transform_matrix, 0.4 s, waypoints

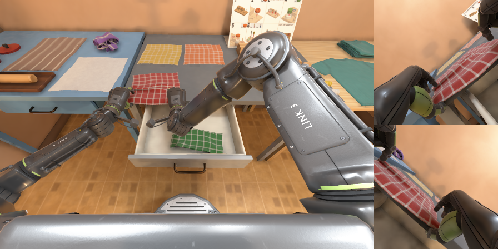R 568 59 848, 68 0 -74, 73 16 67, 26, tips 15 18 124, 15 75 125, 6 43 74, -10 40 66, -21 39 60. L 565 258 853, 68 -1 -73, -73 14 -67, 25, tips 15 -19 125, 15 -74 125, 6 -43 74, -10 -40 66, -22 -39 59. Base. Head 0 54. Camera 95 2 1303, 58 0 -81, 0 -100 0
right matrix: -0.113 0.728 0.677 0.568 0.988 0.155 -0.002 0.059 -0.106 0.668 -0.736 0.848; gripper: 0.026; thumb: 0.015 0.018 0.124; index: 0.015 0.075 0.125; middle: 0.006 0.043 0.074; ring: -0.010 0.040 0.066; little: -0.021 0.039 0.060
left matrix: -0.109 -0.725 0.680 0.565 -0.990 0.142 -0.007 0.258 -0.091 -0.674 -0.733 0.853; gripper: 0.025; thumb: 0.015 -0.019 0.125; index: 0.015 -0.074 0.125; middle: 0.006 -0.043 0.074; ring: -0.010 -0.040 0.066; little: -0.022 -0.039 0.059
base: 0.000 0.000 0.000
head: -0.001 0.951

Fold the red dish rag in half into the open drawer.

right matrix: -0.113 0.728 0.676 0.564 0.988 0.155 -0.002 0.059 -0.106 0.668 -0.736 0.849; gripper: 0.016; thumb: 0.015 0.025 0.124; index: 0.015 0.067 0.125
left matrix: -0.109 -0.725 0.680 0.562 -0.990 0.142 -0.008 0.258 -0.091 -0.674 -0.733 0.854; gripper: 0.015; thumb: 0.015 -0.026 0.125; index: 0.015 -0.067 0.125; middle: 0.006 -0.044 0.075; little: -0.021 -0.039 0.059
head: 0.001 0.950
